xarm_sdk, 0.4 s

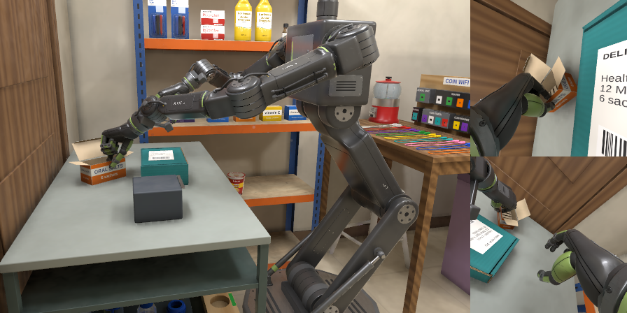R 514 -224 158, 24 0 -97, 97 0 24, 52, tips 15 13 124, 24 80 126, 6 81 126, -10 40 66, -21 39 60. L 690 -20 51, 39 23 -89, -66 74 -10, 0, tips 14 -41 125, 16 -55 126, 7 -45 63, -10 -43 56, -22 -41 51. Base. Camera 593 1127 372, -24 -94 -26, -97 24 2
right.set_servo_cartesian([514.3, -224.2, 158.3, 166.2, -0.3, 89.8])
right.set_gripper_position(463)
right.move_thumb(14.7, 13.0, 124.2)
right.move_index(23.5, 80.0, 125.5)
right.move_middle(6.2, 80.5, 125.5)
right.move_ring(-10.1, 40.5, 65.7)
right.move_little(-21.5, 39.1, 59.5)
left.set_servo_cartesian([689.8, -20.0, 51.5, -173.5, 25.9, -135.2])
left.set_gripper_position(0)
left.move_thumb(14.0, -40.7, 124.6)
left.move_index(16.1, -55.2, 126.0)
left.move_middle(6.6, -44.8, 62.5)
left.move_ring(-10.3, -43.0, 56.1)
left.move_little(-22.0, -41.5, 51.0)
base.move(0.0, 0.0, 0.0)

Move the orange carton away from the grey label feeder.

right.set_servo_cartesian([514.5, -224.2, 158.3, 166.2, -0.2, 89.8])
right.move_thumb(14.8, 12.7, 124.3)
right.move_index(23.5, 80.1, 125.5)
right.move_middle(6.2, 80.3, 125.5)
right.move_ring(-10.1, 40.5, 65.6)
right.move_little(-20.7, 38.9, 58.9)
left.set_servo_cartesian([690.9, -19.7, 50.1, -173.6, 25.9, -135.2])
left.set_gripper_position(97)
left.move_thumb(14.4, -29.0, 124.3)
left.move_index(14.7, -65.3, 125.7)
left.move_middle(6.6, -43.8, 69.9)
left.move_ring(-10.3, -41.8, 60.5)
left.move_little(-21.1, -39.3, 56.2)
